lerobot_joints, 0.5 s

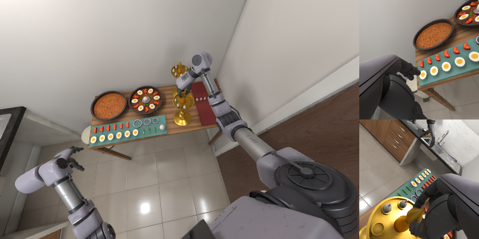R joints 38 21 82 60 -109 -65, 566 -309 1147, 0 2 -100, 19 98 2, 10, tips 14 29 124, 22 65 126, 5 43 70, -11 40 62, -27 38 56. L joints 23 17 89 22 -79 -6, 583 361 1063, -7 -3 -100, -99 11 7, 96, tips 15 12 123, 26 -105 124, 5 -106 125, -16 -106 122, -40 -102 103. Torso joints 653. Base. Camera 210 -35 1744, 35 -24 -90, -57 -82 0
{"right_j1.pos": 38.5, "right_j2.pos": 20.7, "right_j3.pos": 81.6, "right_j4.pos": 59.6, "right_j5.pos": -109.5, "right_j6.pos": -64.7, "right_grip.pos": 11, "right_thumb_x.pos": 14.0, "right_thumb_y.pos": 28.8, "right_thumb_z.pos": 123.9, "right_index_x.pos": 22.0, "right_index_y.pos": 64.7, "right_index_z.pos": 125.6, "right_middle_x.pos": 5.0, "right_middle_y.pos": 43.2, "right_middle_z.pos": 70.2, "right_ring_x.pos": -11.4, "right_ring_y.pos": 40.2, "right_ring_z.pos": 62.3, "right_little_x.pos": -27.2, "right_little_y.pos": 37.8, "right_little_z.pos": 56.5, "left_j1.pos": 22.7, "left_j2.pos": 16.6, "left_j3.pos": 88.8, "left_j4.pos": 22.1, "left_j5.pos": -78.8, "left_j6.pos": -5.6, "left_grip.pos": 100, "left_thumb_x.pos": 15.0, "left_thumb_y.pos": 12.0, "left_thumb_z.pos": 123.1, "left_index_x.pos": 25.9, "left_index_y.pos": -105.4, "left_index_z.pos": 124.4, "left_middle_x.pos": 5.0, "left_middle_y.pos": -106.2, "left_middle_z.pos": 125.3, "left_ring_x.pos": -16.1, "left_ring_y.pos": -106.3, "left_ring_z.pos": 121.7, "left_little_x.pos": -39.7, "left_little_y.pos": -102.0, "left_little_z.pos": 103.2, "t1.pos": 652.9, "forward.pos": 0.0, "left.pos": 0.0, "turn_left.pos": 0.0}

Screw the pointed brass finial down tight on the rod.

{"right_j1.pos": 23.6, "right_j2.pos": 18.7, "right_j3.pos": 104.1, "right_j4.pos": 35.6, "right_j5.pos": -90.9, "right_j6.pos": -18.0, "right_grip.pos": 0, "right_thumb_x.pos": 16.9, "right_thumb_y.pos": 46.2, "right_thumb_z.pos": 118.5, "right_index_x.pos": 20.2, "right_index_y.pos": 45.4, "right_index_z.pos": 118.4, "right_middle_x.pos": 5.0, "right_middle_y.pos": 43.2, "right_middle_z.pos": 65.8, "right_ring_x.pos": -11.4, "right_ring_y.pos": 40.7, "right_ring_z.pos": 58.0, "right_little_x.pos": -27.2, "right_little_y.pos": 38.4, "right_little_z.pos": 53.6, "left_j1.pos": 22.8, "left_j2.pos": 16.6, "left_j3.pos": 88.8, "left_j4.pos": 22.1, "left_j5.pos": -78.7, "left_j6.pos": -5.6, "left_grip.pos": 100, "left_thumb_x.pos": 15.0, "left_thumb_y.pos": 11.9, "left_thumb_z.pos": 123.1, "left_index_x.pos": 25.9, "left_index_y.pos": -105.4, "left_index_z.pos": 124.4, "left_middle_x.pos": 5.0, "left_middle_y.pos": -106.2, "left_middle_z.pos": 125.3, "left_ring_x.pos": -16.1, "left_ring_y.pos": -106.3, "left_ring_z.pos": 121.7, "left_little_x.pos": -39.7, "left_little_y.pos": -102.0, "left_little_z.pos": 103.2, "t1.pos": 652.8, "forward.pos": 0.0, "left.pos": 0.0, "turn_left.pos": 0.0}
